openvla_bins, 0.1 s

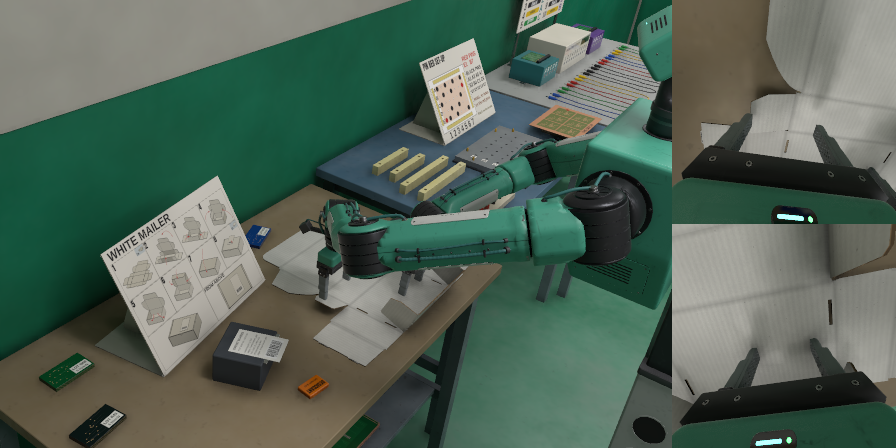R 197 156 1960, -16 82 56, 57 -39 73, 75. L -2 151 1850, -7 83 56, 58 -42 70, 90. Base. Camera 1152, 9 -85 -52

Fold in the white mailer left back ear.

128 128 128 128 128 128 174 125 139 132 131 129 127 210 128 128 128
